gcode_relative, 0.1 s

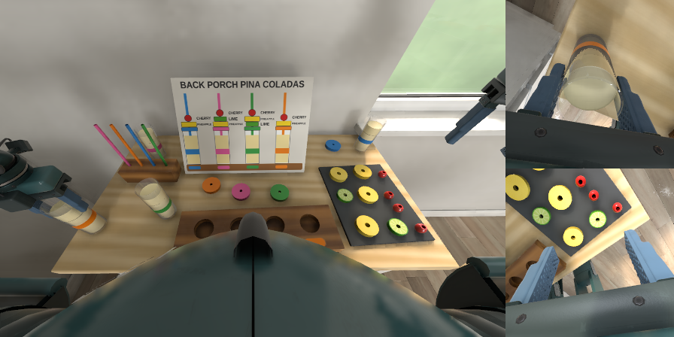R 338 -413 270, -1 0 -100, -43 -90 0, 72. L 289 442 103, -1 1 -100, 26 -97 -1, 53. Base. Head 0 50. Camera 106 0 471, 64 0 -77, 0 -100 0

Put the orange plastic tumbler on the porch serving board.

T2 G91 G1 X0.0 Y0.0 Z4.0 A0.0 B0.0 C0.0 S43.7
